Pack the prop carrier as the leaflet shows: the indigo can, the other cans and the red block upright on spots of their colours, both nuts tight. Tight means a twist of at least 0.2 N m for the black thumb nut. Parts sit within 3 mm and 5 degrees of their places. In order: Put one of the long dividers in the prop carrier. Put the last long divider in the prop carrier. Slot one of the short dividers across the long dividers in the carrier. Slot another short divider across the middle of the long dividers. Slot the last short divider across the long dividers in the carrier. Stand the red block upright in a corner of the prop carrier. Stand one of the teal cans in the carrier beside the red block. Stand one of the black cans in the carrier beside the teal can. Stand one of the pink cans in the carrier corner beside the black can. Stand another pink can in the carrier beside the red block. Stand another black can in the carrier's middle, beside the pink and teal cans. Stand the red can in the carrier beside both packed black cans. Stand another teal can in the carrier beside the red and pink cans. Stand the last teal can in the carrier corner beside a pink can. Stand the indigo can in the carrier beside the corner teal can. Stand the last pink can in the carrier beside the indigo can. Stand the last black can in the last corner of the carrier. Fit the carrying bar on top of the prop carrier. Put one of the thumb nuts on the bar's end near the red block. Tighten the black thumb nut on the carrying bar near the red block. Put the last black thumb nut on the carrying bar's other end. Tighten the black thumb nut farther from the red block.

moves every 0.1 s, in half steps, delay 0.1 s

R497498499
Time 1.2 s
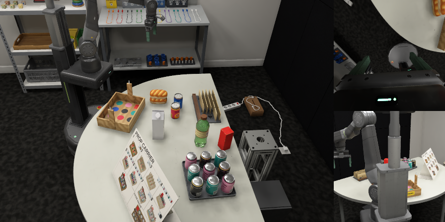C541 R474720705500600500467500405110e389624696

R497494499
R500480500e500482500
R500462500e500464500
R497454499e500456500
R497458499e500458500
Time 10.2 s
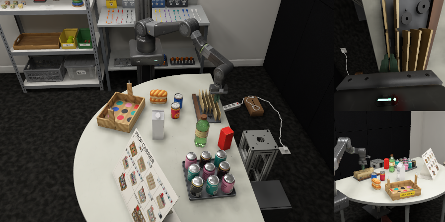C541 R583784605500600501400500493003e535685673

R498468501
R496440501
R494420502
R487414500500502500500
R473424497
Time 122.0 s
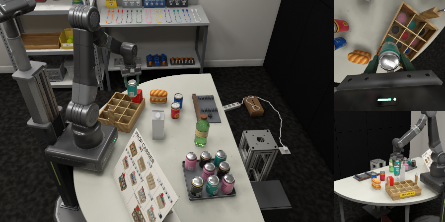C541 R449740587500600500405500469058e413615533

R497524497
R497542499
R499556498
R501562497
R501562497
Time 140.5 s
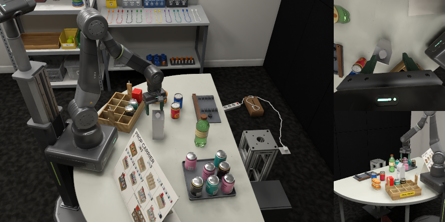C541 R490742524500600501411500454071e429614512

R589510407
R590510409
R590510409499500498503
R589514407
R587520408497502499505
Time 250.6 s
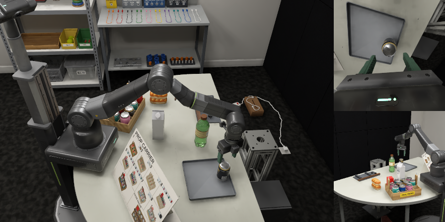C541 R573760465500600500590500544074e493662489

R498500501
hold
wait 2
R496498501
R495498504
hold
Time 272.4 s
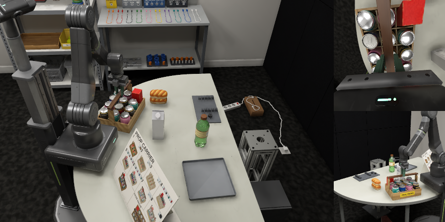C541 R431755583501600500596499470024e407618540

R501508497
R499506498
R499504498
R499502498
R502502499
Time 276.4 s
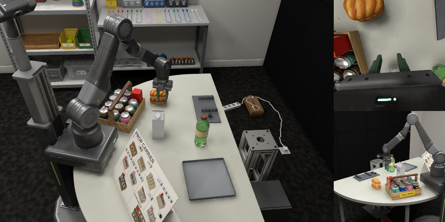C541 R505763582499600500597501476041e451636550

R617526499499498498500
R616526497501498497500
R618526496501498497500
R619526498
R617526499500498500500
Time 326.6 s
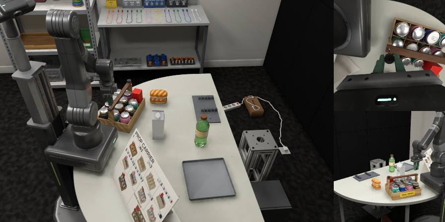C541 R421744550500600501493499600026e401609502

R496498501
hold
hold
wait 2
R502500499
R504502499
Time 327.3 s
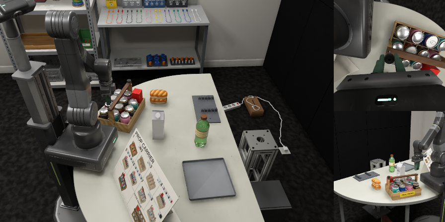C541 R421744551500600500493500600026e401609502

hold
hold
hold
R500510500
R499520498
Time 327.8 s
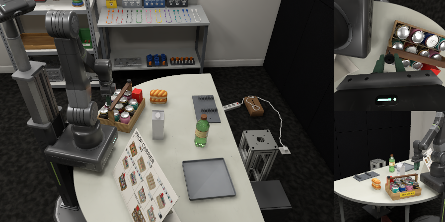C541 R421744551500600500494500600026e401609503

R500522500
R499520498
R499518498
R502516499
R502512499
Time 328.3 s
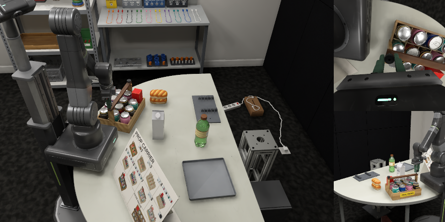C541 R421751551500600500493500600026e402610512

R499510498
R500508500
R502508499
hold
hold
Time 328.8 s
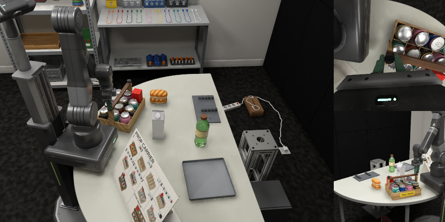C541 R421753551500600500493500600026e402610515

R501502497500542500500
R501502497500584500500
R501502497500602500500
R501502497500604500500
R501500497500602500500
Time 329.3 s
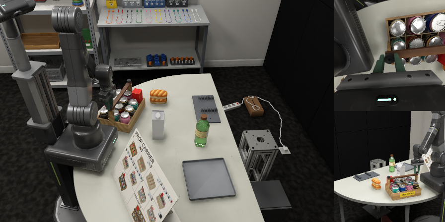C541 R421753551500600500559500581026e402611515

R501500497500602500500
R501500497500604500500
R501500497500602500500
R501500497500602500500
R500500496500602500500
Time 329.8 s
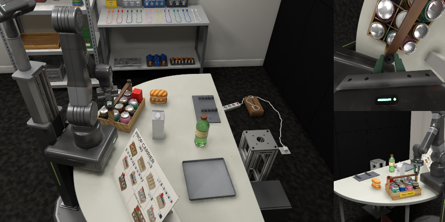C541 R421753551500600500600500508026e402611516

R499500496500602500500
R499500496500602500500
R499500496501602502500
R499500496501602502500
R499500496500602500500
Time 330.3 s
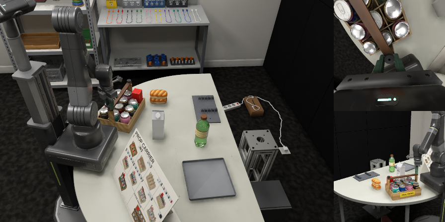C541 R421753551500600500555500417026e402611516

R499500498500602500500
R499500498501602502500
R497500499501600502500
R497500499501600502500
R497500499500602500500
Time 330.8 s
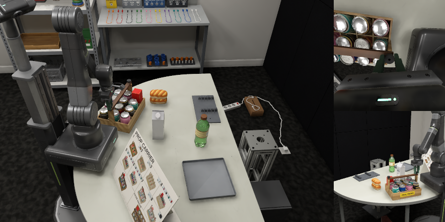C541 R421753551500600500473500404026e402611516

R497500499500602500500
R497500499503602501510
R497500499503602501500
R500500500500596500500
R500500500500560500500
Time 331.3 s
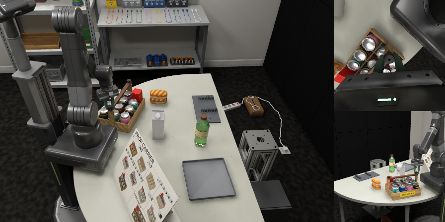C541 R421753551500600500406500467027e402611516

hold
R499498498
R499498498500500500500
hold
hold
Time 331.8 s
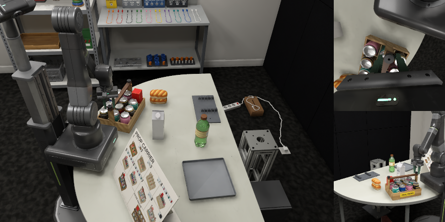C541 R421753551500600500401500484036e402611515

R502500499500494500500
R502500499500482500500
R500500500500448500500
R499500498500412500500
R501500497500396500500
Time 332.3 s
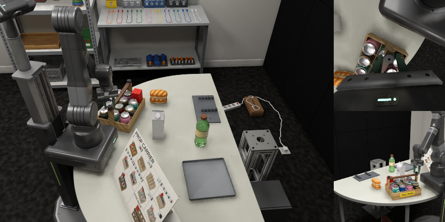C541 R421753551500600500410500457036e402611516

R501500497500392500500
R502500499500392500500
R500498500500392500500
R499498498500392500500
R501500497500392500500
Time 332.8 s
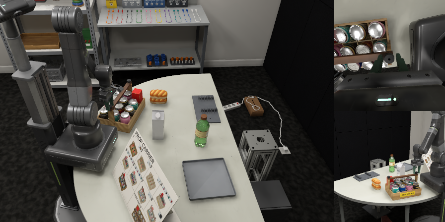C541 R421753551501600500489500401036e402610515

R502500499500394500500
R502500499498394501500
R499500498498392501500
R499500498500392500500
R501500497500392500500
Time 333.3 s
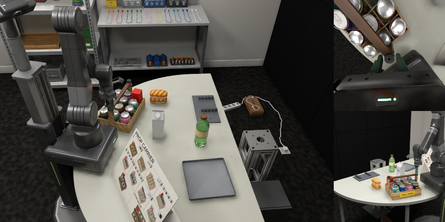C541 R421753551500600500584500446036e402611516

R502500499500392500500
R500498500500394500500
R500498500500394500500
R501500497500392500500
R501500497500392500500
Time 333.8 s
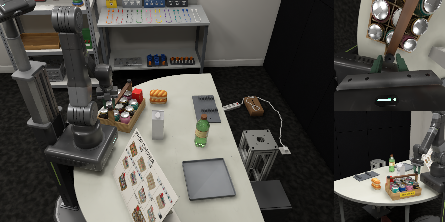C541 R421753551500600500594500534036e402611516

R502500499500392500500
R502500499500392500500
R499500498500394500500
R499498498500394500500
R502498499500392500500
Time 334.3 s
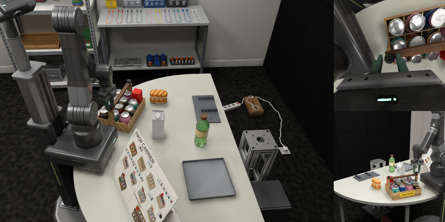C541 R421753551500600500511500599036e402611515

R502500499500392500500
R501500497500392500500
R499500498500392500500
R499500498500394500500
R502500499501400502481
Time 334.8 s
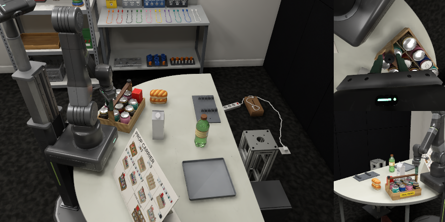C541 R421753551500600500427501569036e402611516

R502500499501430502500
R502500499500466500500
R499498498502492499500
R499498498502512499500
R499498498500550500500
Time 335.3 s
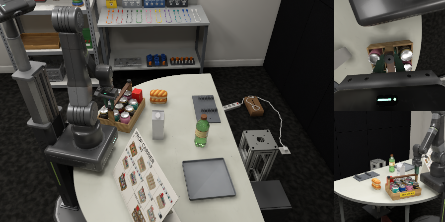C541 R421753551500600500406500534025e402611515

R499498498500588500500
R499498498500606500500
R499498498500610500500
R499498498500610500500
R499498498501610502500
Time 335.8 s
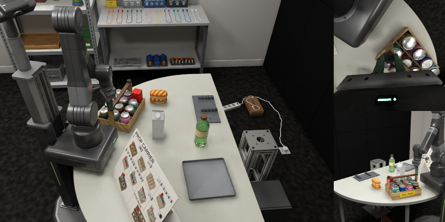C541 R421753551500600500464500593025e402611516

R499498498501610502500
R499498498500608500500
R499498498500608500500
R499498498501610502500
R499498498501610502500
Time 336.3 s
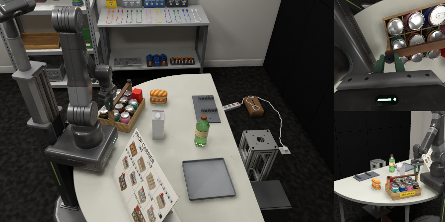C541 R421753551500600500561500579025e402611516

R499498498500610500500
R499498498500610500500
R499498498500608500500
R499498498500608500500
R499498498500610500500
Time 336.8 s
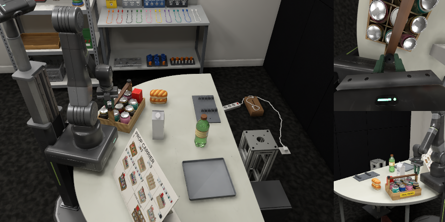C541 R421753551500600500599500489025e402611516

R499498498500610500500
R499498498502610499500
R499498498502610499500
R499498498500608500500
R499498498501608502500
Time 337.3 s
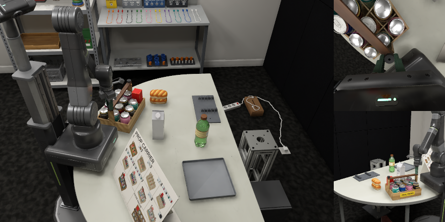C541 R421753551500600500541500409025e402611516

R499498498501610502500
R499498498500610500500
R499498498500608500500
R499498498500608500500
R499498498500610500510
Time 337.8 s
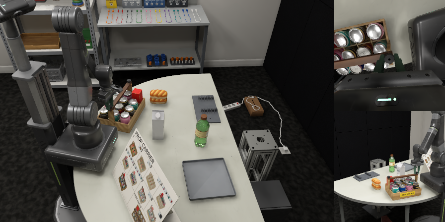C541 R421753551500600500435500424025e402611516

R499498498500610500500
R499498498502602499500
R499498498502564499500
hold
hold
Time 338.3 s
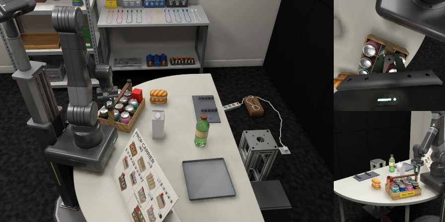C541 R421753551500600500401500484035e402611515

R502500499500500500500
hold
hold
R499500498
hold
hold
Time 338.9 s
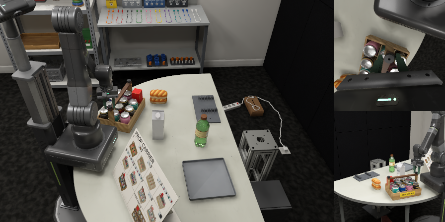C541 R421753551500600500401500484035e402611516

R502500499500494500500
R502500499500482500500
R501498497500448500500
R499498498500412500500
R499500498500396500500
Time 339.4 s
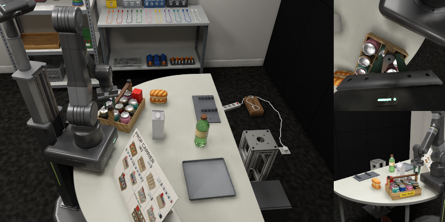C541 R421753551500600500414501448035e402611515

R502500499500392500500
R502500499500392500500
R499500498500392500500
R499500498500392500500
R502498499500394500500
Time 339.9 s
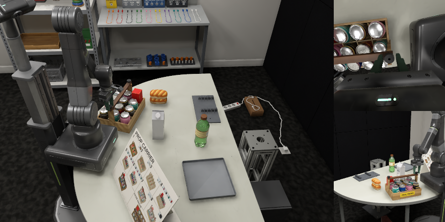C541 R421753551500600500499501400035e402611516

R502498499500394500500
R501500497500392500500
R499500498500392500500
R500500500499392498500
R502500499499392498500
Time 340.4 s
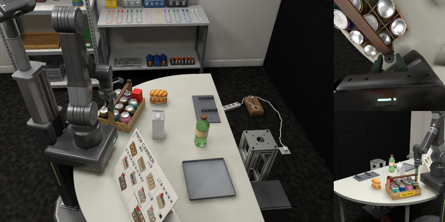C541 R421753551500600500579500438035e402611515

R501500497500394500500
R501498497500394500500
R500498500500392500500
R500500500500392500500
R501500497500392500500
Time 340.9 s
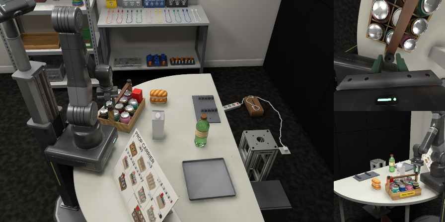C541 R421753551500600500594500534035e402611516

R501500497500392500500
R502500499500394500500
R502500499499394498500
R500498500500392500500
R499498498500392500500
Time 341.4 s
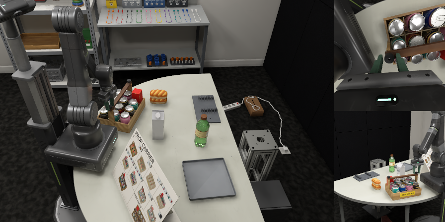C541 R421753551500600500521500598035e402611516

R501500497502392499500
R501500497500392500500
R500500500500394500500
R500500500500394500500
R501500497500398500482
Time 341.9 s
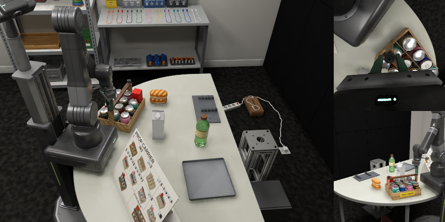C541 R421753551500600500421500562035e402611516

R501498497500430500500
R502498499500468500500
R500500500
R500500500500510500500
R500500500500550500500
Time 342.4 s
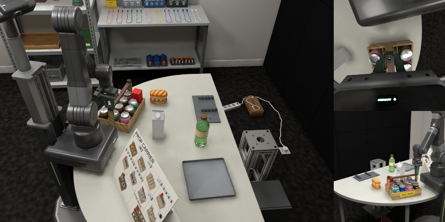C541 R421753551500600500406500533026e402611515

R500500500500590500500
R500500500502606499500
R500500500502608499500
R502500499500608500500
R501500497501610502500
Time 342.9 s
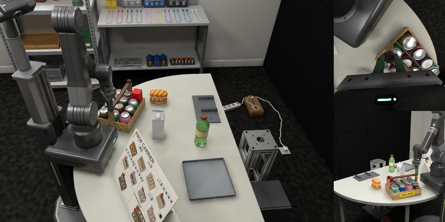C541 R421753551500600500473500596026e402611515

R501500497500610500500
R501500497500608500500
R501500497500608500500
R501500497500610500500
R501500497500610500500
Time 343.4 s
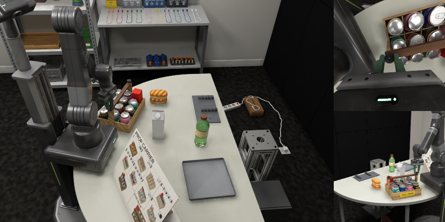C541 R421753551500600500569500572026e402611515

R501500497500610500500
R501500497500608500500
R499500498500608500500
R499500498500610500500
R499500498500610500500
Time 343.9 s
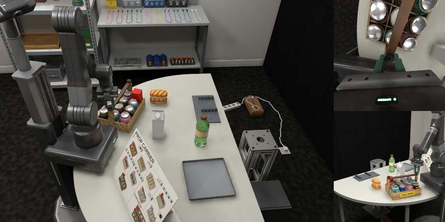C541 R421753551500600500599500488026e402611516

R499500498500610500500
R499500498500608500500
R499500498500608500500
R499500498500610500500
R499500498500610500500
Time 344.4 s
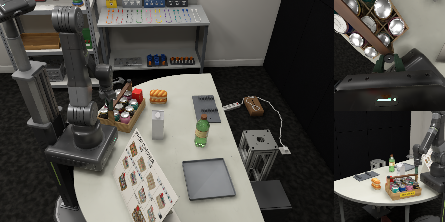C541 R421753551500600500531500405026e402611516

R499500498500608500500
R499500498500608500500
R499500498500610500500
R499500498500610500500
R499500498500610500510
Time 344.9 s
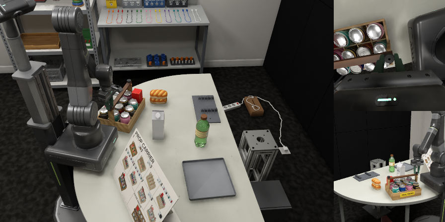C541 R421753551500600500443500418026e402611516

R499500498500610500500
R499500498500602500500
R500500500500562500500
R500500500500522500500
hold
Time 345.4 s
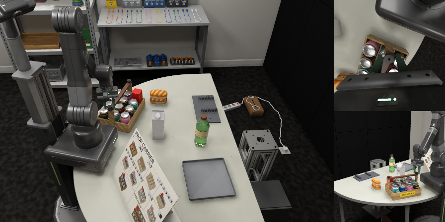C541 R421753551500600500401500484036e402611516

hold
hold
hold
R502500499502494499500
R502500499502482499500
R501498497500448500500
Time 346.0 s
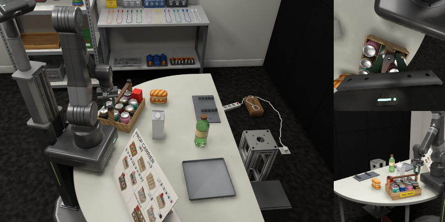C541 R421753551500600500402500478036e402611516

R501498497500412500500
R499500498500396500500
R499500498500392500500
R502500499500392500500
R502500499500392500500
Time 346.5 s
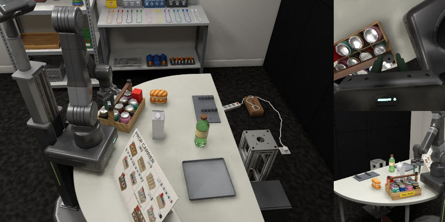C541 R421753551500600500460500409036e402611516

R500500500500392500500
R499500498500392500500
R501500497500394500500
R501498497500394500500
R502498499500392500500
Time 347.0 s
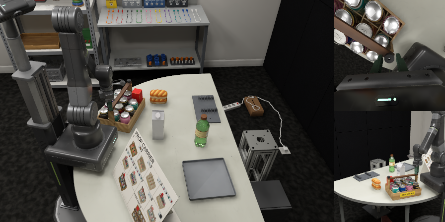C541 R421753551500600500564500423036e402611515

R500500500500392500500
R500500500500392500500
R501500497500392500500
R501500497500394500500
R502500499500394500500
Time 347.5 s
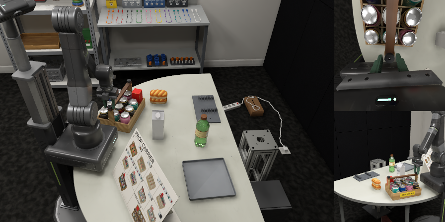C541 R421753551500600500599500514036e402611516

R500498500502392499500
R499498498502392499500
R501500497499392498500
R502500499499392498500
R500500500500392500500
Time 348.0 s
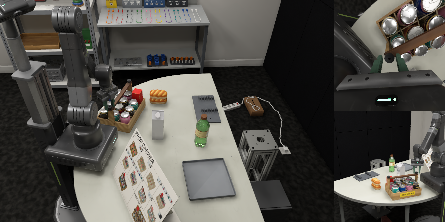C541 R421753551500600500539500592036e402611516

R499500498500394500500
R501500497500394500500
R501498497500392500500
R502498499500392500500
R502500499500392500500
